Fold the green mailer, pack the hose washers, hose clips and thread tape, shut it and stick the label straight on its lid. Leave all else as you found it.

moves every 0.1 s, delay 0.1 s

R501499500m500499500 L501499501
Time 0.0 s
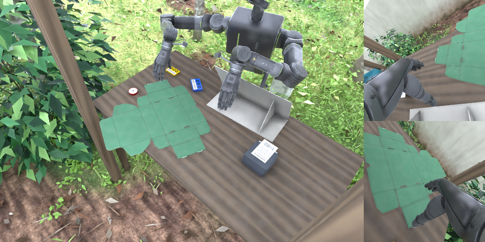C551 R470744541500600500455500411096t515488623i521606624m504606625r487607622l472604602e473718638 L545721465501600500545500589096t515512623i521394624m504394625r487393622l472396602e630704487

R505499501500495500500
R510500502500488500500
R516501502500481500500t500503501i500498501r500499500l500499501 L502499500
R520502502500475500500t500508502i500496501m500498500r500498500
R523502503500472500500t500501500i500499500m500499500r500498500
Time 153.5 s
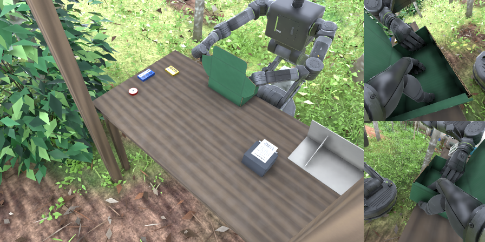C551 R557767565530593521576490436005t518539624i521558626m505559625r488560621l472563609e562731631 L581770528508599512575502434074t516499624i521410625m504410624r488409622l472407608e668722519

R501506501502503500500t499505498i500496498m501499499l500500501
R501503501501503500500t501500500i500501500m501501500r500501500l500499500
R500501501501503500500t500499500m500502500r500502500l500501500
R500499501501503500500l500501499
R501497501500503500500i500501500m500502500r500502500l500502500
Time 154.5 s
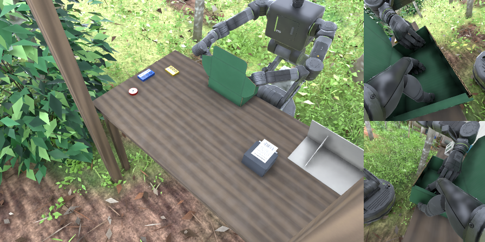C551 R557765565531593520572491431017t518533624i521565625m504564625r488565621l472568609e560732635 L581770527509599512575502434074t516499624i521410625m505410624r488409622l472407608e668722519

R502494500t499493500i500506500m500507500r500506500l500506500
R501495500t499497500i500501500m500502500r500501500l500500501
R499487501501504499500t499493500i500506500m500507500r500506500l500505500
R496475502502510497500t499498500i500501500m500502500r500502500l501500500
R491464503503516495500t500493500i500507500m500507500r500507500l501506500
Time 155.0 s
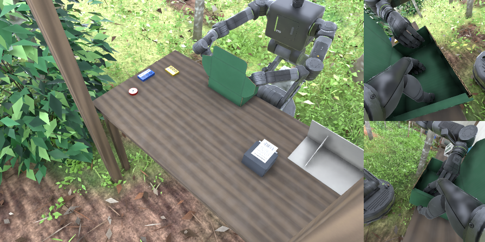C551 R557762565531593519570491430028t515525624i521569625m504569625r488569622l472572609e559732636 L581770527509599512575502434074t516499624i521410625m505410624r488409622l472407608e668722519

R487461503503520493500t500498500i500501500m500501500r500502500l500501500
R481467503502523490500t500493500i500506500m500506500r500506500l500506500
R478478503501525488500t500498500i500501500m500501500r500501500l500502500e491497520
R474488503500526487500t500494500i500506500m500505500r500505500l500506500
R474493503500526486500t500499500i500501500m500501500r500501500l500501500
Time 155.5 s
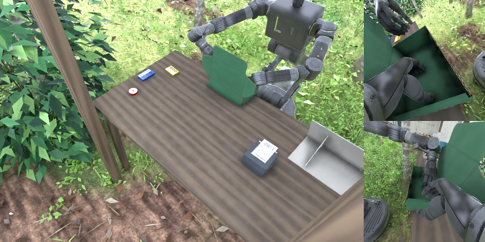C551 R550745566549587507539486409042t515518624i521575625m504576625r488576622l472578609e555728644 L581770527509599512575502434074t516499624i521410625m505410624r488409622l472407608e668722519

R473495503499527485500t500496500i500504500m500504500r500504500l500504500
R473496503499527486500t500499500i500501500m500501500r500501500l500501500
R473495503499526486500t500497500i500503500m500503500r500503500l500503500
R475495502499526486500t500499500i500501500m500501500r500501500l500501500
R475495502499527486500t500497500i500503500m500503500r500503500l500502500
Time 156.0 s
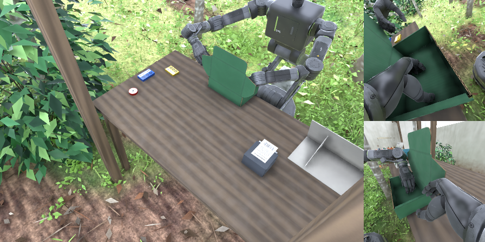C551 R536741567566572478489481402049t515515624i521579625m504579625r488580622l472582609e554733657 L581770528509599512575502434074t516499624i521410625m505410624r488409622l472407608e668722519

R475495503499527486500t500499500i500501500m500501500r500501500l500501500
R475494502498526486500t500498500i500502500m500502500r500502500l500502500e500507526
R475495501499525486500i500501500m500501500r500501500l500501500
R475497493499522488500t500498500i500502500m500502500r500502500l500501500
R473498484499517491500i500501500m500501500r500501500
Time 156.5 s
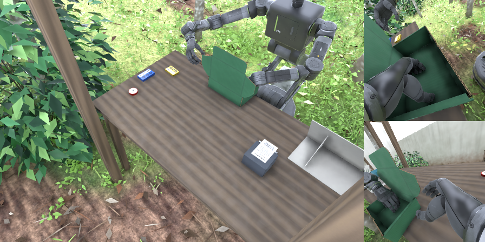C551 R523738567564554446442488419055t515512624i521582625m504582625r487582622l472585609e554738670 L581770528509599512575502434074t516499624i521410625m505410624r488409622l472407608e668722519

R475501472500510495500
R477502462500505497500
R490502460500501498500
R504502462500500498500
R515501469500500497500
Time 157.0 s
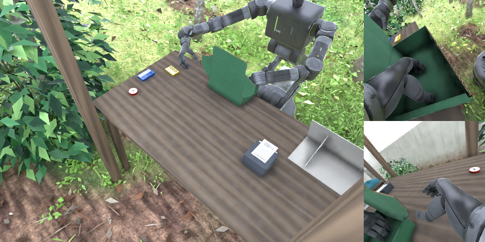C551 R511738553560546434428494431057t515511624i521583625m504583625r487583622l472585609e554734654 L581770527509599512575502434074t516499624i521410625m505410624r488409622l472407608e668722519

R519501476499500497500
R515500485499500498500
hold
hold
hold
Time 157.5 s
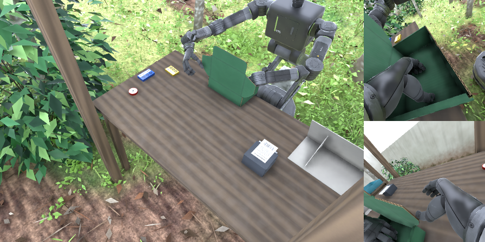C551 R517739542562543434428496430057t515511624i521583625m504583625r487583622l472585609e556735648 L581770527509599512575502434074t516499624i521410625m505410624r488409622l472407608e668722519

hold
R507499506
R515498512499500501500e497510526
R523498516e497513535
R528498515499500500500e499512534
R533499510t501499501e500511529
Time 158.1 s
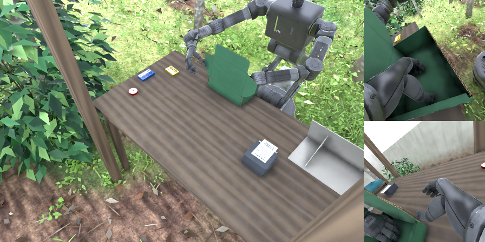C551 R520738546561543434428495431056t514511624i521583625m504583625r487583622l472585609e555738656 L581770527509599512575502434074t516499624i521410625m505410624r488409622l472407608e668722519

R534499503t502499501i500499500m500499500r500499500l501499500e501507521
R529500496t503496501
R523499491t503498500i500497500m500498500r500497500l500498500
R521500488t502502500i500498500m500499500l500498500
R521500486t502507499i500496500m500499500r500496500l500496500
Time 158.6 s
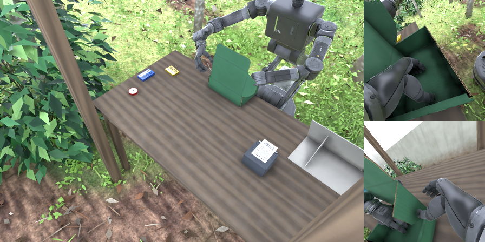C551 R536738548561543433428495431051t513515624i521581625m504582625r487582622l473584609e556741666 L581770528509599512575502434074t516499624i521410625m505410624r488409622l472407608e668722519

R517500486500500500500t502512499i500494500m500497500
R513500487t502509499r500495500l500495500
R509500488t502510498i500494499m500495499
R508500488t501504500i500497500m500496500r500495500l500495500
R507499489t501500501m500497500r500495500l500495500
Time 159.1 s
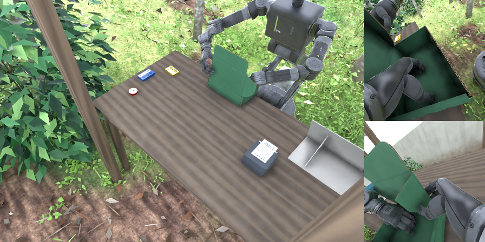C551 R543738542561543434428495430033t515528623i521574625m504578625r488576622l473578609e556742662 L581770528509599512575502434074t516499624i521410625m505410624r488409622l472407608e668722519

R505500490t501499501i500499500m500498500
R504500491t501501500i500497500m500497500r500496500l500496500
R503500492t501503500
R502499493i500498500m500498500r500498500l500498500
R502500493t500503500i500498500m500498500r500498500l500498500
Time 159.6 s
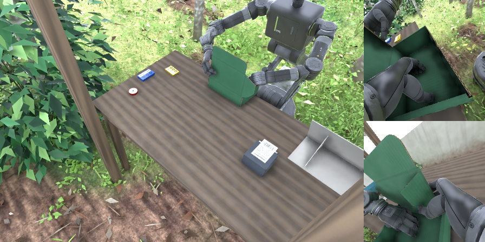C551 R545739538561543433428495431028t515528623i521570625m504573625r488569622l472571609e557742659 L581770528509599512575502434074t516499624i521410625m505410624r488409622l472407608e668722519

R502500494t500503500i500498500m500498500r500498500l500498500
R502500495i500498500m500498500r500498500l500498500
R501499495t501503500m500498500r500498500l500498500
R500500495t501501500
R500500496t501503499i500499500
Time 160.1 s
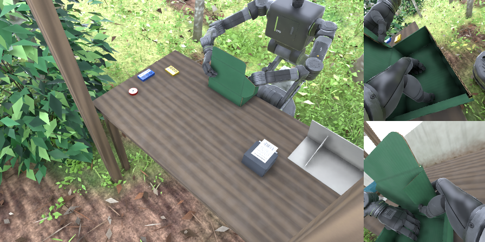C551 R546739536561543433428495431023t515531624i521568625m504570625r488567622l472569609e557742656 L581770528509599512575502434074t516499624i521410625m505410624r488409622l472407608e668722519

R501499497t501504499i500498500m500499500
R501499498t501507498i500496499m500498499r500498500l500498500
Rt501507498m500497499
Rt501507498i500496499
Rt500501500i500499500m500500501
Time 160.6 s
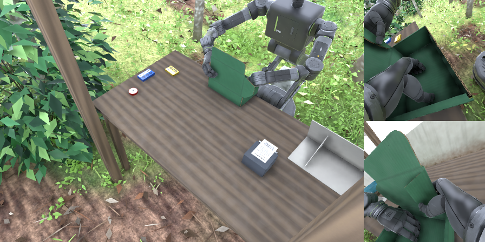C551 R546739534561543433428495431017t515534623i521565625m504567624r488564622l472566609e557742655 L581770528509599512575502434074t516499624i521410625m505410624r488409622l472407608e668722519

Rt500499501r500499500l500499500
Rm500500501
R501499500t500501500m500499500r500499500l500498500
R501499500t500503500r500499500
Rm500499500r500499500
